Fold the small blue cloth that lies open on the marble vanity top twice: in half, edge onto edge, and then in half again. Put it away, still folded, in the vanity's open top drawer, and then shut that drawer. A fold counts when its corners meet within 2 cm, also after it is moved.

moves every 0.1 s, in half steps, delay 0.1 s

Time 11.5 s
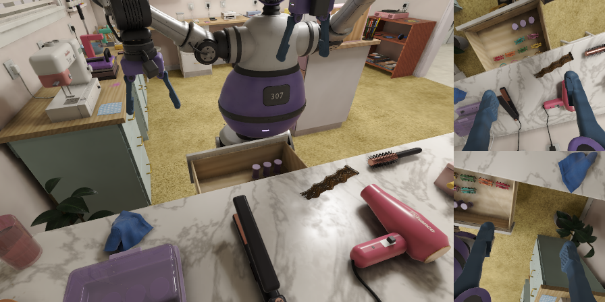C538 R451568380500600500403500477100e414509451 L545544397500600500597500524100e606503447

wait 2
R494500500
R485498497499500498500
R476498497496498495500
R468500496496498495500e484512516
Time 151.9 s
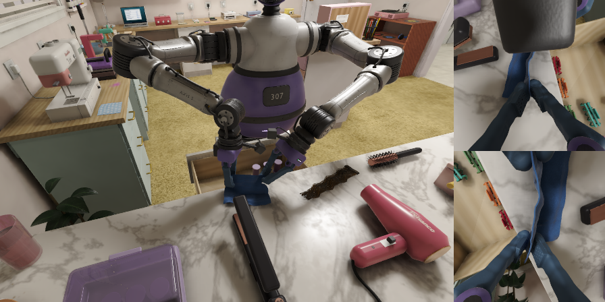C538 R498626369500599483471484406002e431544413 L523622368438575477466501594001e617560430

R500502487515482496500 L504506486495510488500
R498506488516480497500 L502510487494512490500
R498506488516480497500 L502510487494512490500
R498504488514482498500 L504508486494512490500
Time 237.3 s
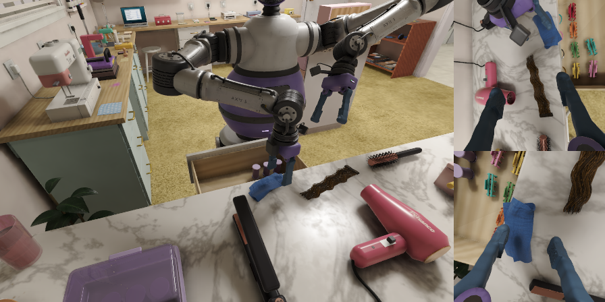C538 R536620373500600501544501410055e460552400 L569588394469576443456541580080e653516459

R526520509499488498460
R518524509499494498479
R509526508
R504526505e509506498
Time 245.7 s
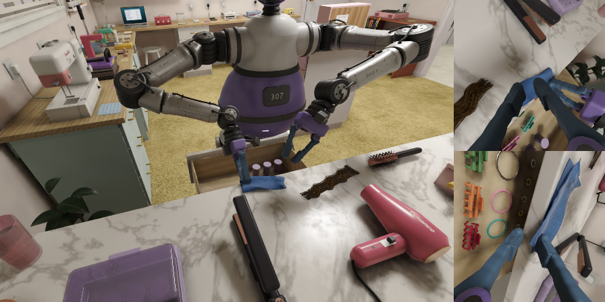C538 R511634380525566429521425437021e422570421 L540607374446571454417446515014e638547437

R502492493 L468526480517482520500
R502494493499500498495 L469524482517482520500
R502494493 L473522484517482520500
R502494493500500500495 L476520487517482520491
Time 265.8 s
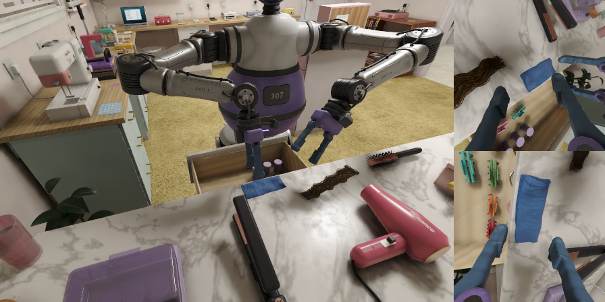C538 R518618375512595469524468408057e434555410 L554606379444570455424435494067e652550445

R514518491520480512500 L559462529491508492500
R514516491520478512486 L553466526492508494503
R510516494520478512500 L540474519495504494500
R510514497519480510492 L524482513496502495500
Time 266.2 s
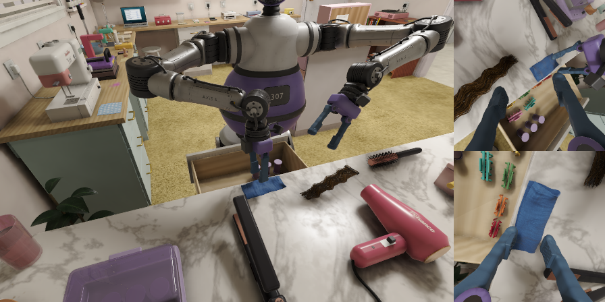C538 R521622373507599487540485410030e442556406 L567598386445569453420439503070e662544455

R507512496516486507500 L511492507
R506510498511490507500 L504498502
R505518496505494503500
R505526496501498502500e510504497
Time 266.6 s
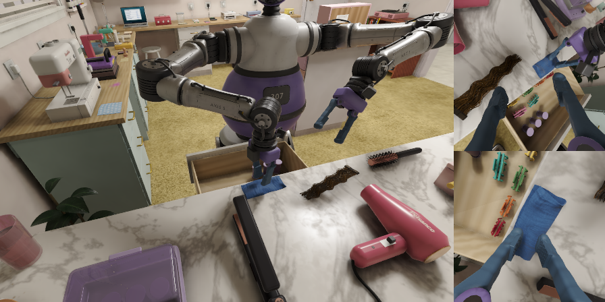C538 R522625373501600500551499414022e449557403 L570595388446569452419441505070e665543458

R503528497
R503526497500502500500
R505516493500512500500
R508506485500522500500
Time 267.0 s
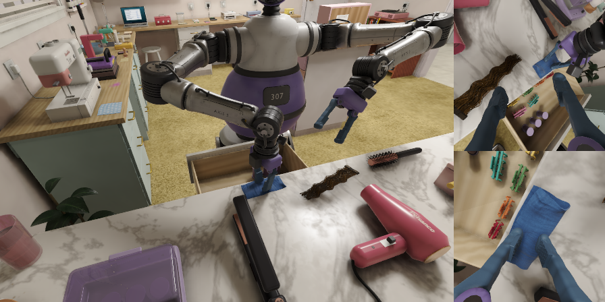C538 R523630372500600501552501415022e451559403 L570595388446570452419441505070e665543458

R511500483500526500500
R511500485500528500500
R510502487497530500500
R508502488497532500500
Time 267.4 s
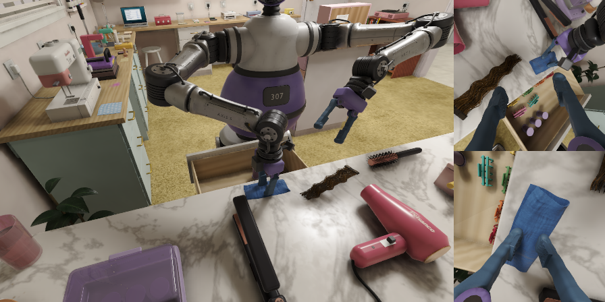C538 R525631369500600501535501406022e454560402 L570595388446570452419441505070e665543458

R508500491500532500500
R508502491500534500500
R506502492500536500500e509498498
R505500493500536500500e510492497
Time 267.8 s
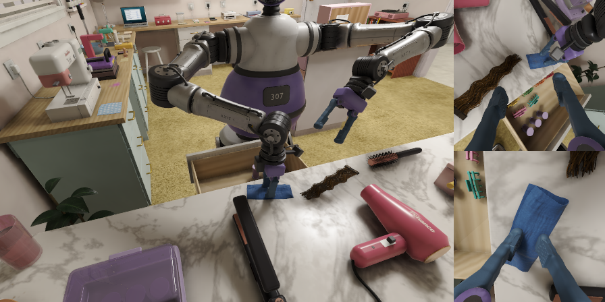C538 R527631366500600500507500400022e457560401 L570595388446570452419441505070e665543458

R505502493500536500500
R503500495500538500500
R502500496500538500500
R502502496499538498500
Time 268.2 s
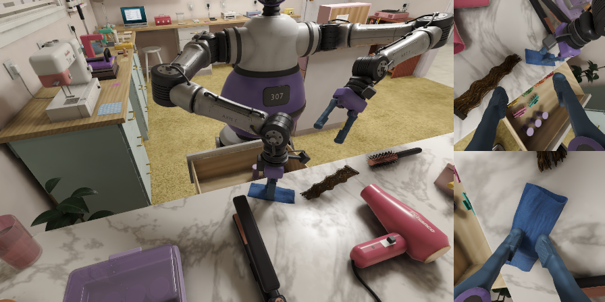C538 R528631365500600500482500402022e458560401 L570595388446570452419441505070e665543458

R502502499499536498500
R500500500500536500500
R500500500500536500500
R500502500500536500500
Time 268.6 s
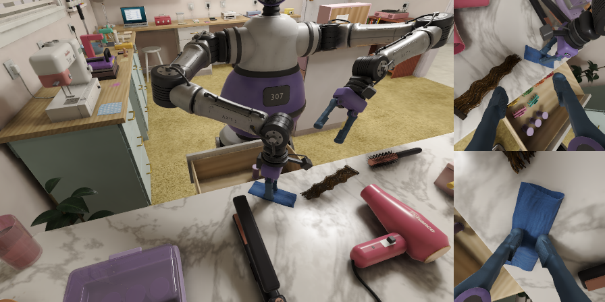C538 R528631365501600500455500411022e458560401 L570595388446570452419441505070e665543458

R500502500500536500500
R500500500500536500500e500496500
R500500500500534500500
R500502500500532500500
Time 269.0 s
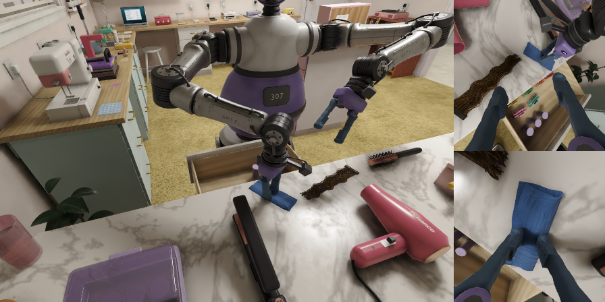C538 R528631365501600500432500426022e458561401 L570595388446570452419441505070e665543458

R500502500500530500500
R500500500500528500500
R500502500500526500500
R500502500500524500500
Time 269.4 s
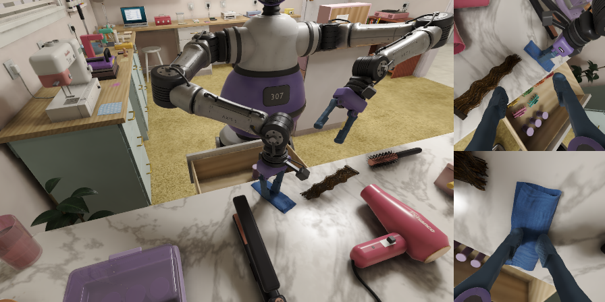C538 R528631365501600499416500446022e458561401 L570595388446570452419441505070e665543458

R500500500500514500500
hold
hold
R500482500500500500500e503482497
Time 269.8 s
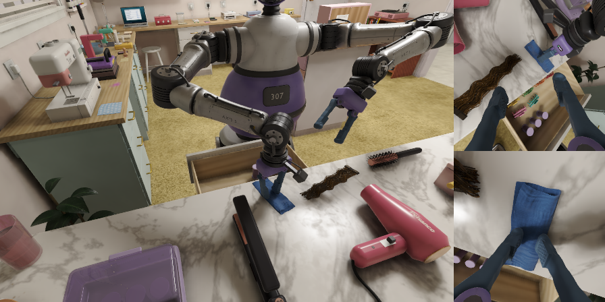C538 R528631365501600500411500454022e458561401 L570595388446570452419441505070e665543458

R500464500500498500506e497478500
R500464500498486501500e497482500
R498476501498470501515
R500484503497458503500
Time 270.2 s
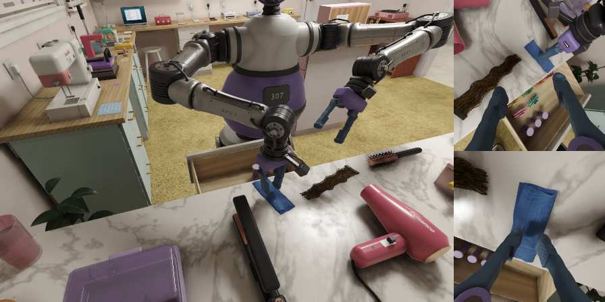C538 R528625365501600499414500450026e457557401 L570595388446570452419441505070e665543458

R500488503496452501508
R498490501496450501500
R497492500496452501508
R498492501497450503500e498490501
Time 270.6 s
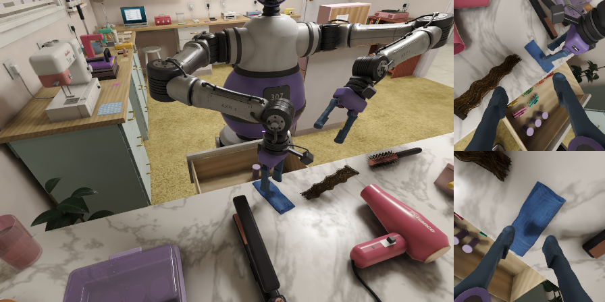C538 R528622365500600496436497423045e456556401 L570595388446570452419441505070e665543458

R500490503497450503509e496490501
R501490502496450501500e496494501
R498490501496450501508e490492503
R500490503497450503500
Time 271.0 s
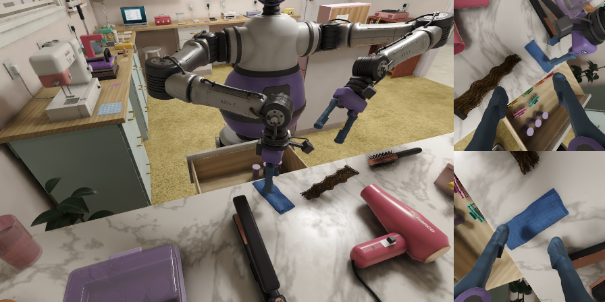C538 R528620366501600494469494405061e455555401 L570595388446570452419441505070e665543458

R500490503497452503508
R500490503496452501500
R498492501496456501503
R498494501498466501500
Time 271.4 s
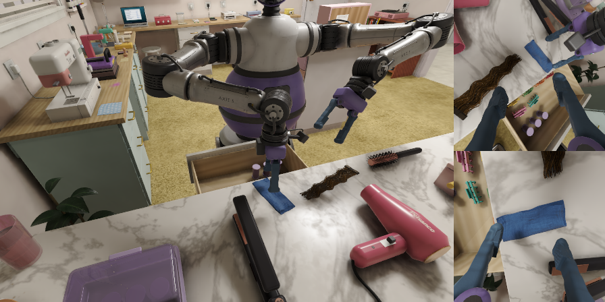C538 R528618366502600491506491401077e453554402 L570595388446570452419441505070e665543458

R500496500498478501500
R500498500500488500500
R500498500500496500500
hold
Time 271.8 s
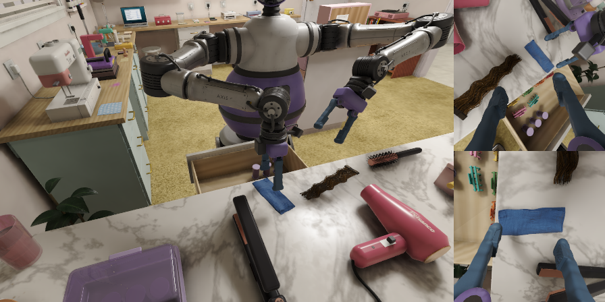C538 R528617366503599490525490404080e452553402 L570595388446570452419441505070e665543458

hold
R503508497503494503490
R505518493504488507470
R508526488505480509500
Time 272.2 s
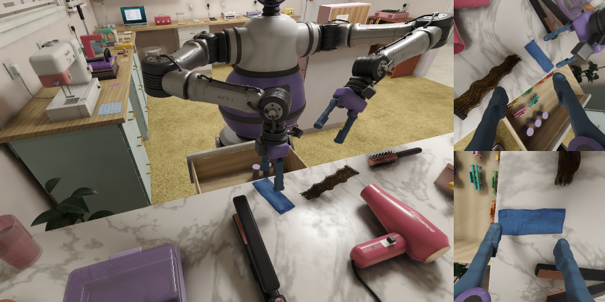C538 R528618366502600492528491405080e453554402 L570595388446570452419441505070e665543458

R508530485506476510460e541506489
R507528486506476513475
R507522489503480510495
R505522493502488506500
